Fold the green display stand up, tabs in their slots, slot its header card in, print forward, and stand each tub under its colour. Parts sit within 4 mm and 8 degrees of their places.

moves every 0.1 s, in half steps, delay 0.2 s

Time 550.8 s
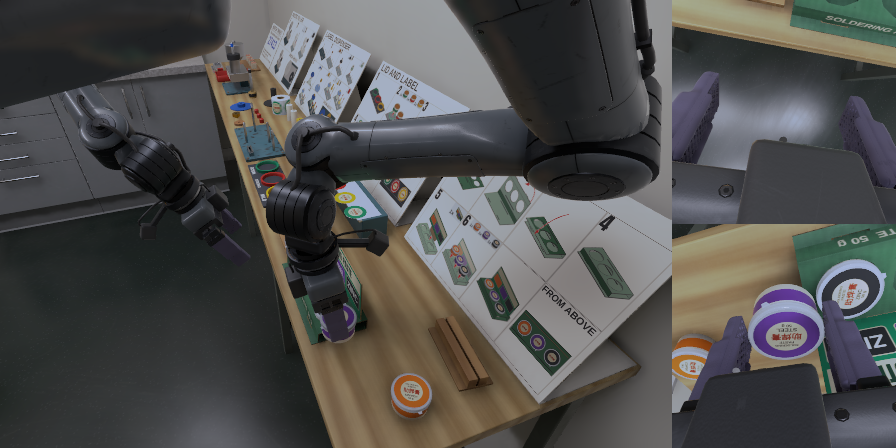C536 R495624355517599504478500597057e552536335 L450622399547587517535500406094e365524434

R474498573500536500500e460462586
R477500581500536500500e457452585
R479500584500534500500e455448580
R479500580500532500500e453452570
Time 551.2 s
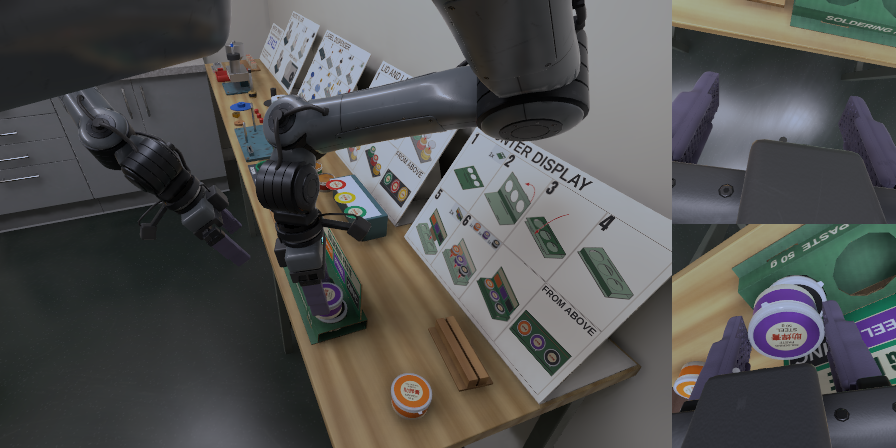C536 R490624370517598499506500600057e543529353 L450622399547587517535500406094e365524434

R486510561500526500500e461466549
R494518540500518500500e473488523
R498514519e488500508
hold
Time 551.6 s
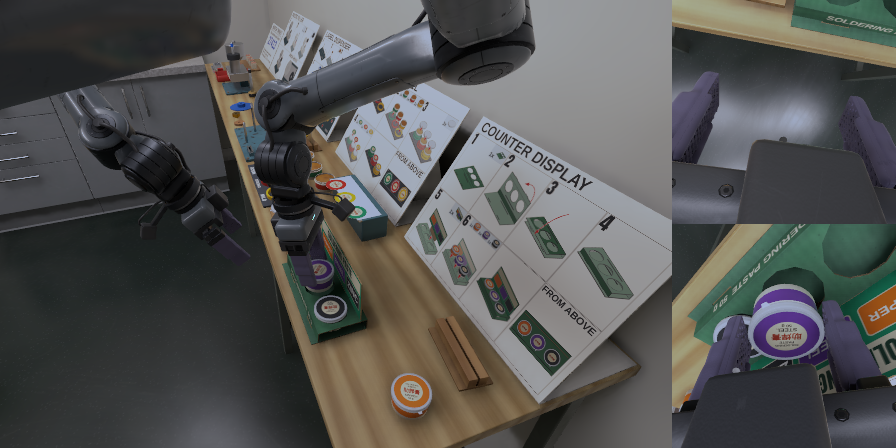C536 R487626384517598495525500597057e534522364 L450622399547587517535500406094e365524434

R500500500
hold
hold
R501502497
R503506497500502500500
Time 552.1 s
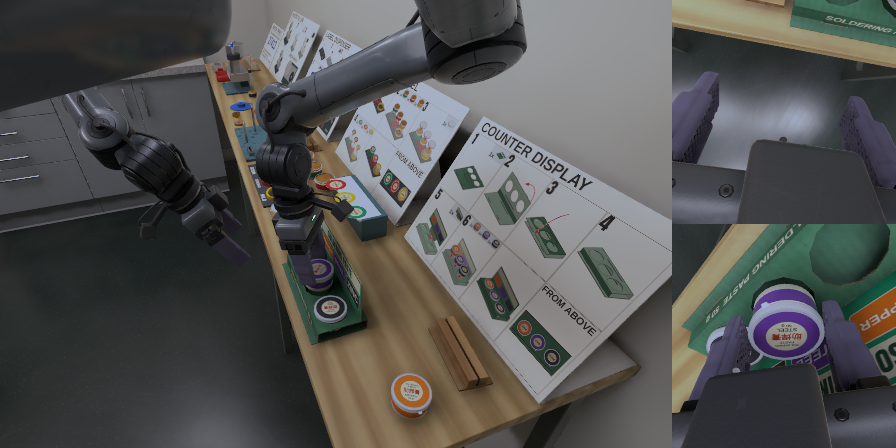C536 R486627385517598496526500597057e534522365 L450622399547587517535500406094e364524434

R502520499
R500534500
R500532500
R500520500500500500507
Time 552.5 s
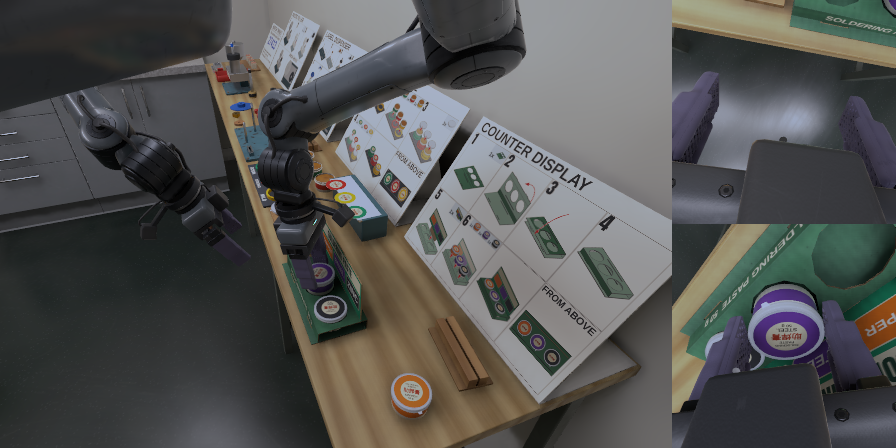C536 R487631384517598495527500596057e533524364 L450622399547587517535500406094e364524434

R501508502
R500502500
hold
hold
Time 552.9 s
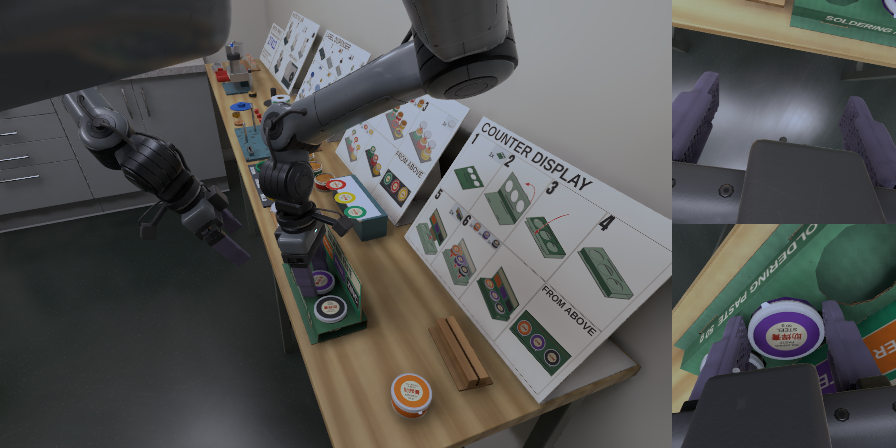C536 R487634384517598495527500596057e532525363 L450622399547587517535500406094e364524434

hold
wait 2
R500496500
R500478500
R499460494500500500507
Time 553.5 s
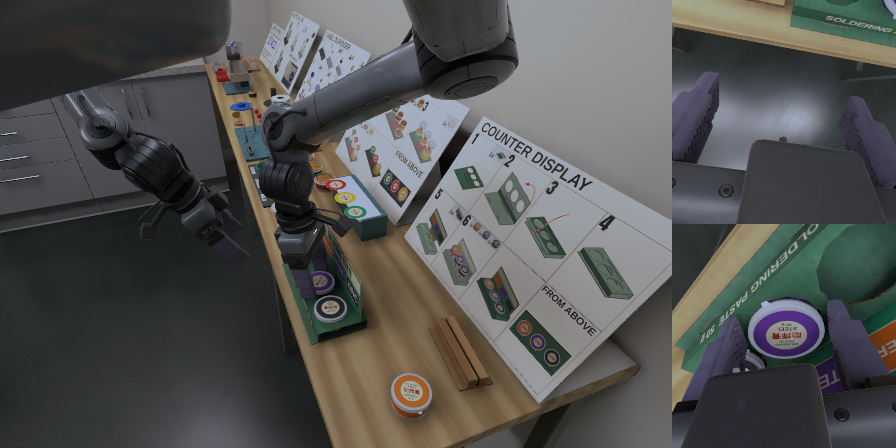C536 R487634384517598495527500596064e532525363 L450622399547587517535500406094e364524434

R508458465
R519468430
R525482405e552494470
R529492399
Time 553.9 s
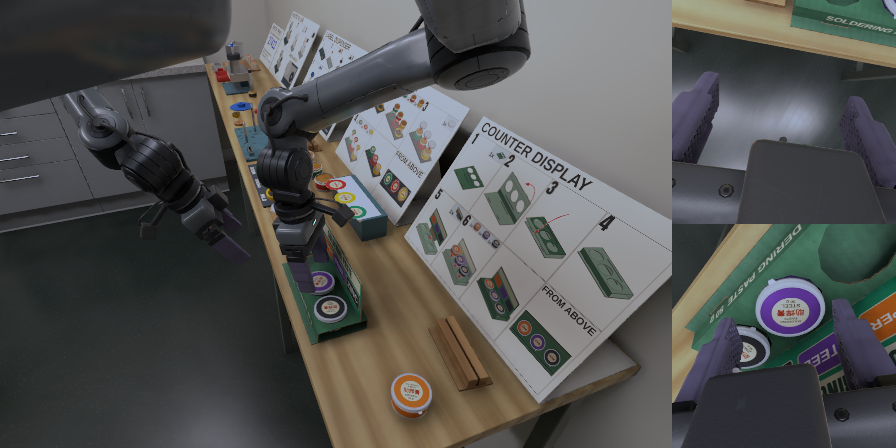C536 R488626379517598496527500596071e539523361 L450622399547587517534500406094e364524434

R531494398
R534496397
R543496401
R553496408e560492444
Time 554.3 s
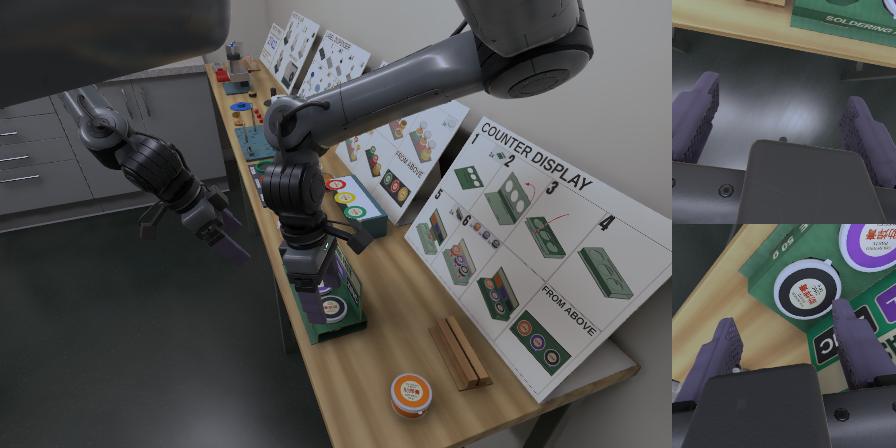C536 R494624357517598496527500596071e550523352 L450622399547587517534500406094e365524434

R569498425e571476435
R585500440e582472405
R592500445e586478364
R586500448e573478351
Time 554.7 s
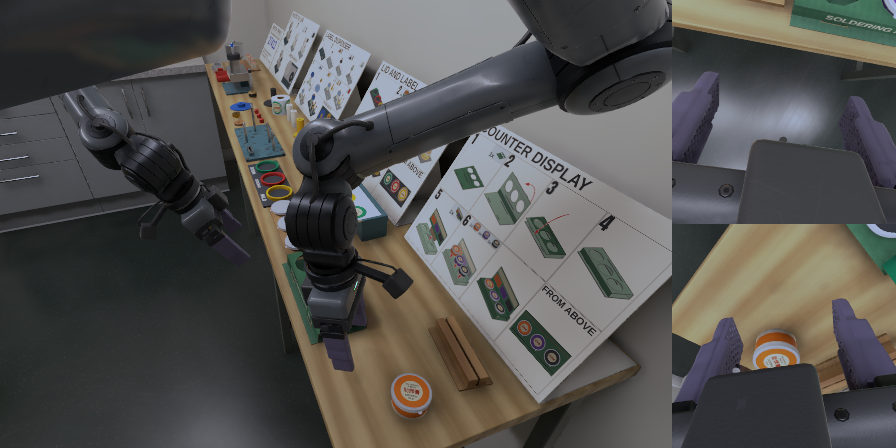C536 R507623338517598496526500596071e565519336 L450622399547587517534500406094e365524434

R554500469e540484400
R518500492e514492463
Re502500495
R500502500500500500500
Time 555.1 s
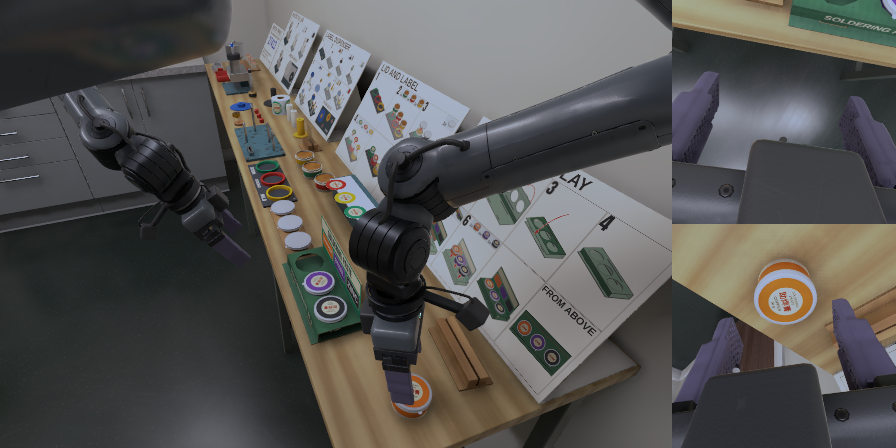C536 R522623329517598495527500596071e574516314 L450622398547587517534500406094e365524434

hold
hold
R501532502
R501562502
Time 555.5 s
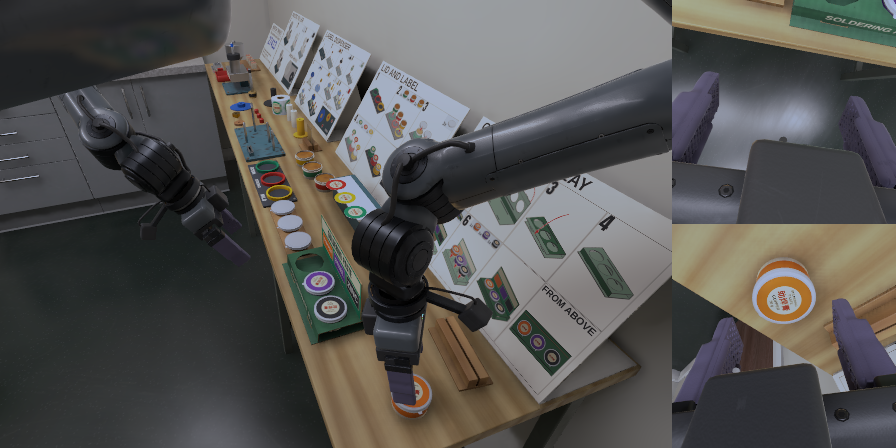C536 R522623329517598495526500596071e574516314 L450622399547587517534500406094e365524434

R497556499e487530486
R498532501e492520482
R502514499
hold
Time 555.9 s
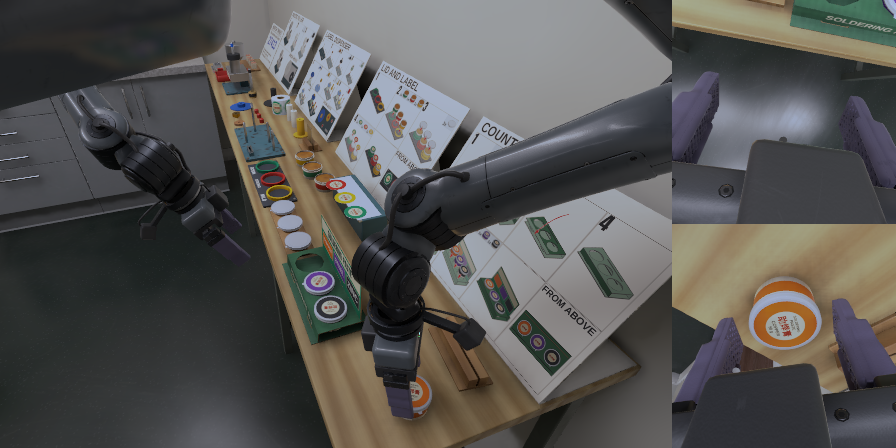C536 R522633329517598495526500596071e572522312 L450622399547587517535500406094e365524434

hold
R500500500500500500484
R500500500
hold
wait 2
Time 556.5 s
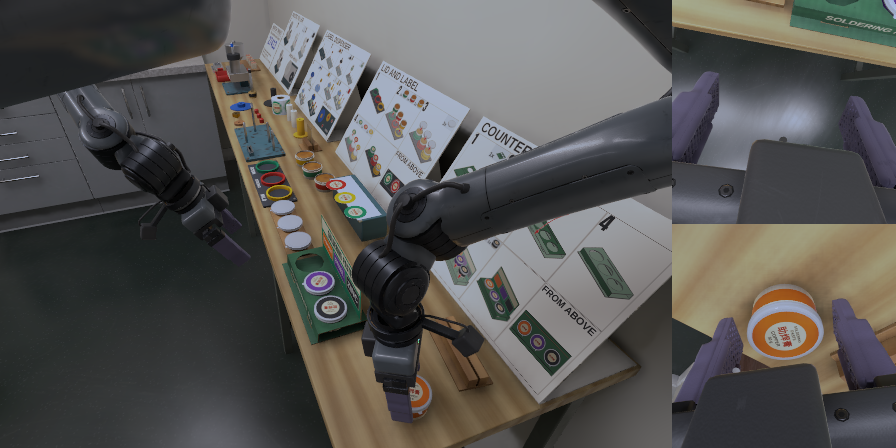C536 R522634330517598495527500596071e572522312 L450622399547587517534500406094e365524434

hold
R498494501
R491460504
R479430512500500500497
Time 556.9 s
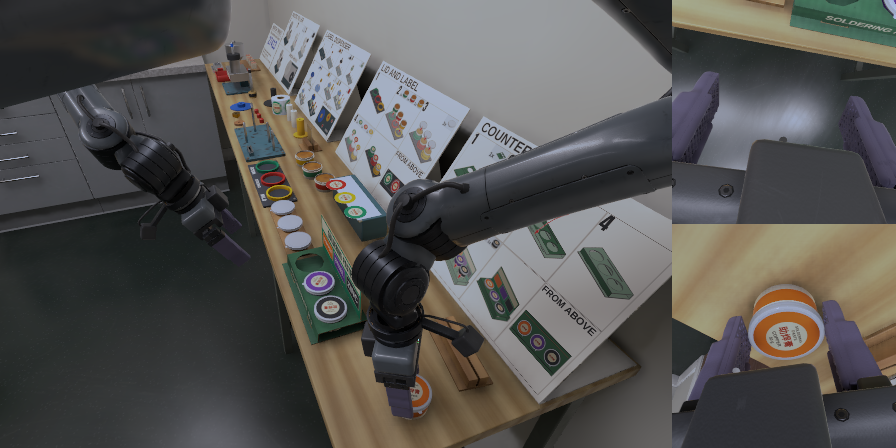C536 R522634329517598495526500596057e572522312 L450622399547587517534500406094e365524434

R452446529
R424478546e451542590
R408496555e432542617
R414500557e424518631
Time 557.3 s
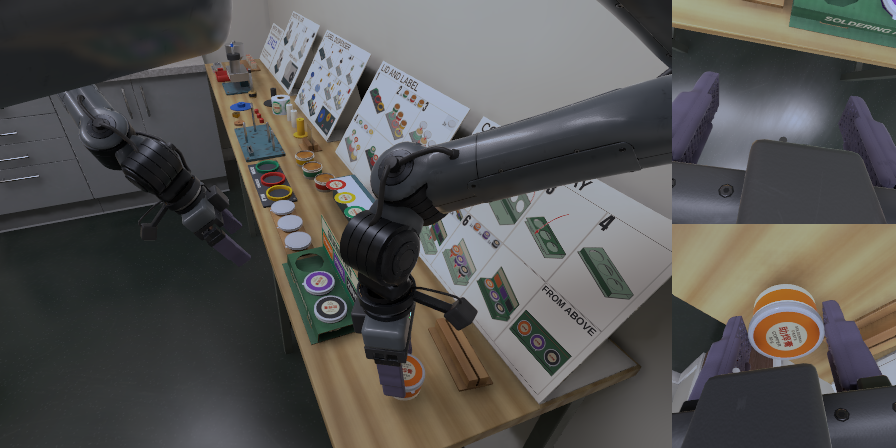C536 R514624334517599495526500596057e567525322 L450622399547587517534500406094e365524434

R432500568e424486633
R448500583e434474611
R459500593e443470587
R464500595e447470572
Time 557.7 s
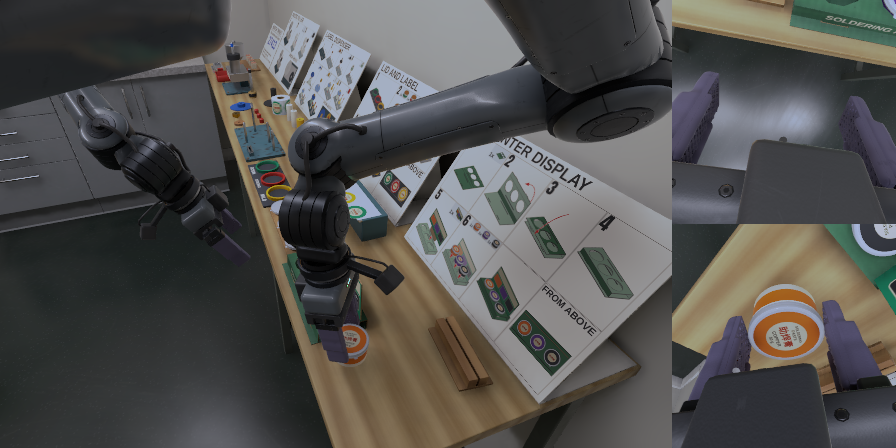C536 R497624348517598496526500597057e551525349 L450622399547587517535500406094e365524434

R468498598e451478555
R468498598e453488541
R470500597e451490538
R470500597
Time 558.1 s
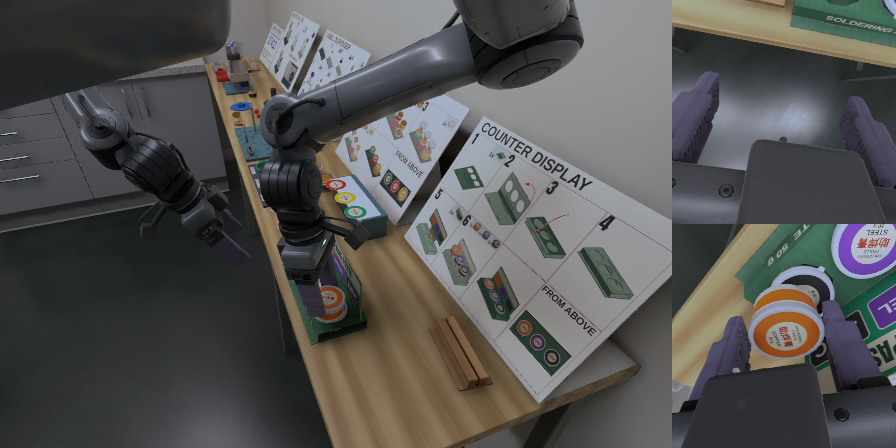C536 R490624370517598495526500596057e540520362 L450622399547587517535500406094e365524434

R470500597
R470500593
R478510573
R487520550
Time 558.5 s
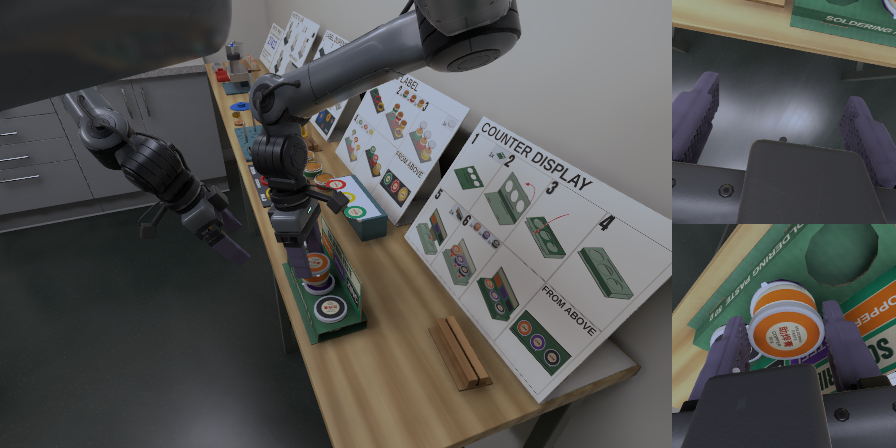C536 R483624391517598495526501596057e527519369 L450622399547587517535500406094e364524434

R496516524
hold
hold
hold
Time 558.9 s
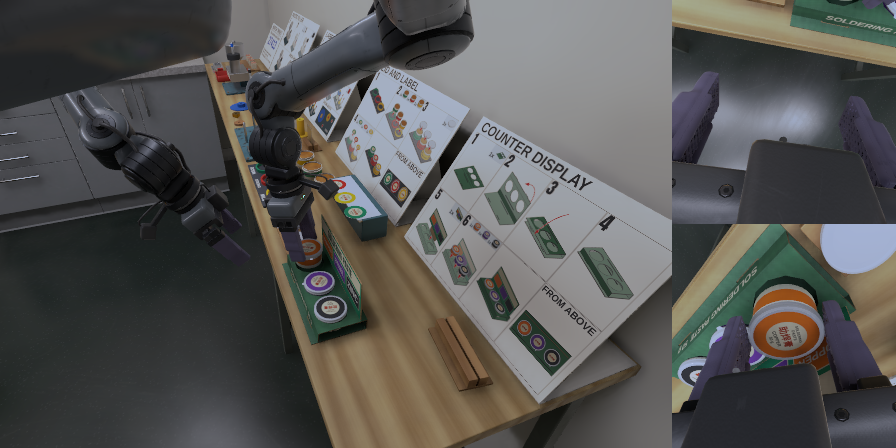C536 R480627401517598495526500596057e521520371 L450622399547587517535500406094e364524434

hold
hold
R501504497
R501522497
R499536498
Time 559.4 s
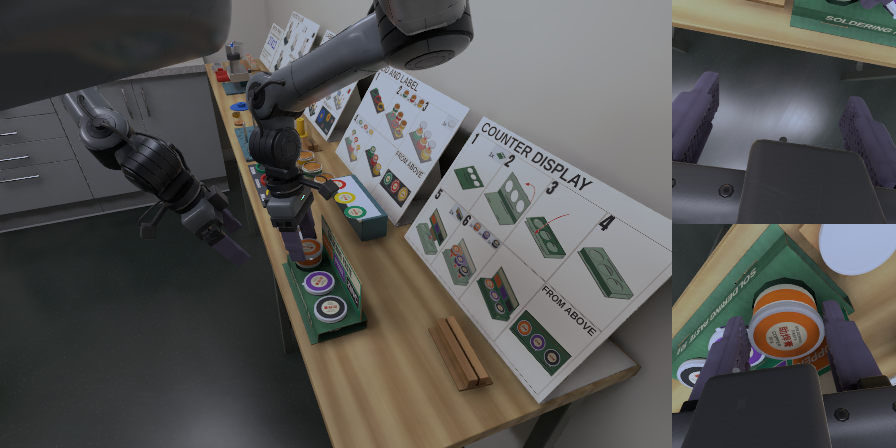C536 R481627401517598495526500596057e522520371 L450622399547587517534500406094e364524434

R497530499
R500518500500500500507
R501508502
hold
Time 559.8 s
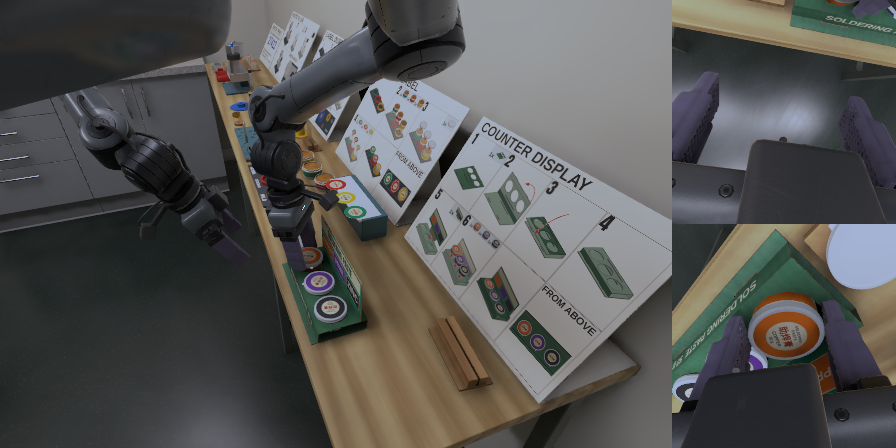C536 R481633400517598495526500596057e519523370 L450622399547587517535500406094e364524434

R500500500
R500500500
hold
R500496500
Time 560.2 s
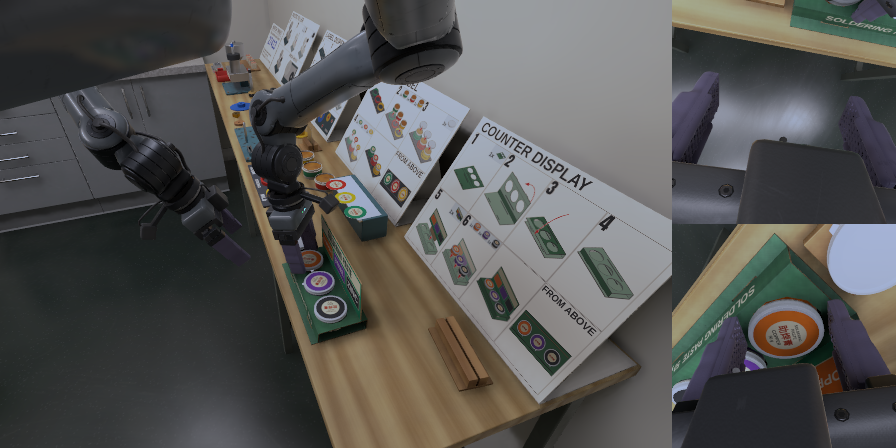C536 R481634400517598495527500596064e519523370 L450622399547587517535500406094e364524434

R500478500
R498456496500500500530
R496438482e530468508
R497428464e536452512
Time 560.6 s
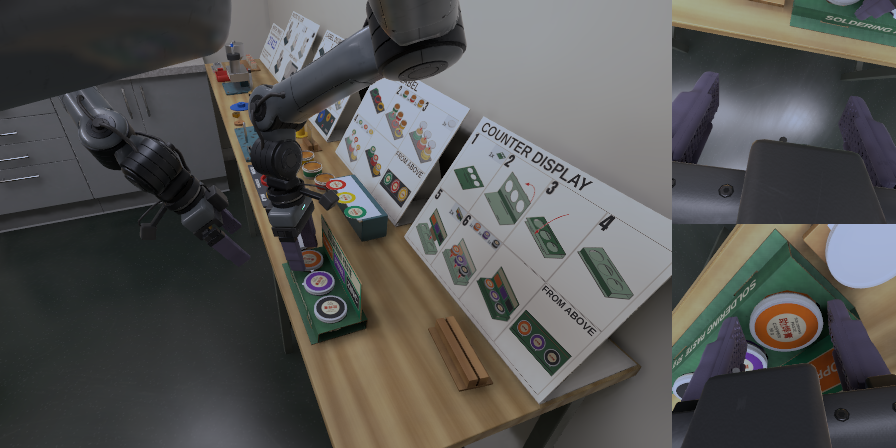C536 R480629400517598495526500596064e521521370 L450622399547587517534500406094e364524434

R499432444e534438517
R503442428500500500500e532438516
R505446419e526438514
R504446417e517436514
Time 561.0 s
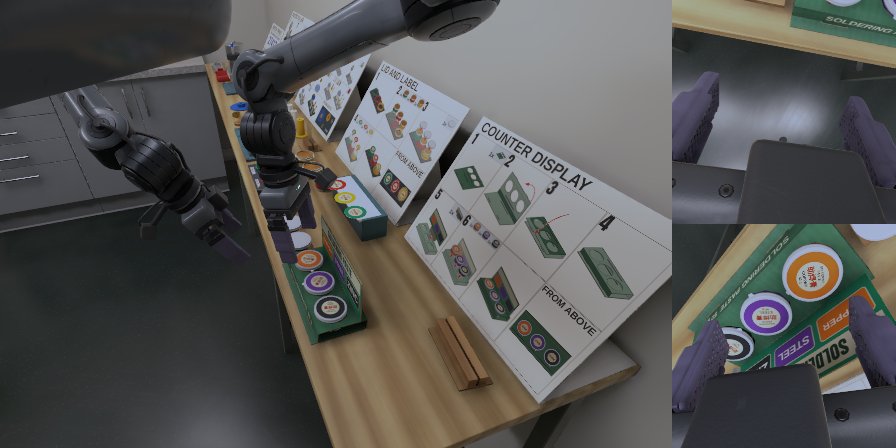C536 R480614389517599496526499596094e529509373 L450622399547587517534500406094e364524434

R504446417e510440513
R503446420e501444513
R505446419e499446512
R503450424
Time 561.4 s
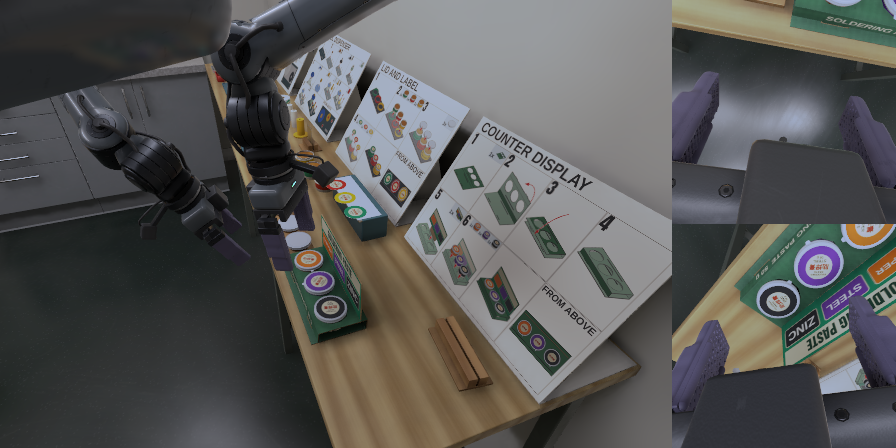C536 R481602370516599496526499596094e532496376 L450622399547587517534500406094e364524434

R503470453
R500490485
hold
hold
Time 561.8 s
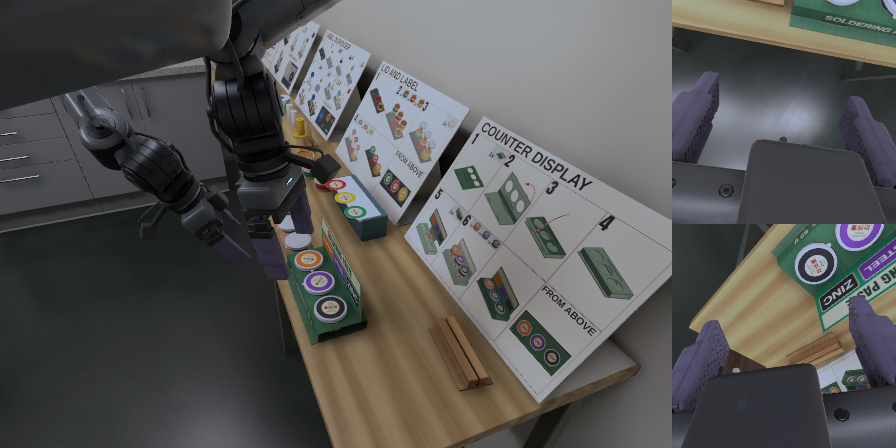C536 R481595360516599496526500596094e532491377 L450622399547587517534500406094e364524434

hold
hold
hold
hold
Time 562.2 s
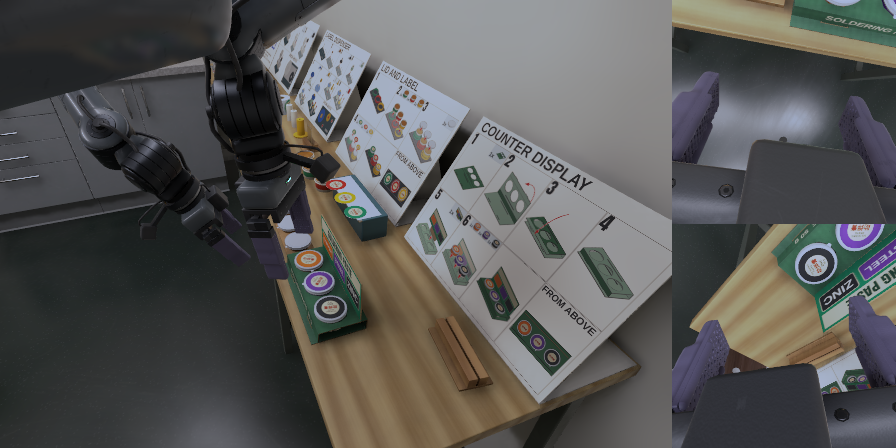C536 R481595360517599496526500596094e532491377 L450622399547587517535500406094e364524434

hold
hold
hold
hold
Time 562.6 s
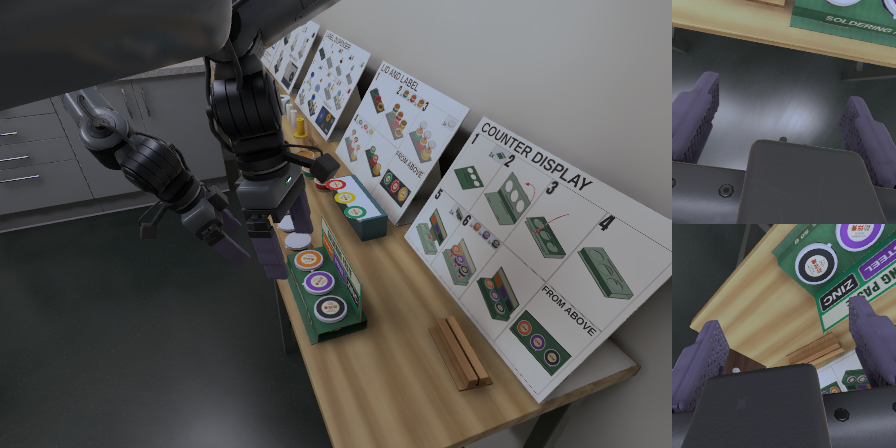C536 R481595360516599496526500596094e532491377 L450622399547587517535500406094e364524434

done
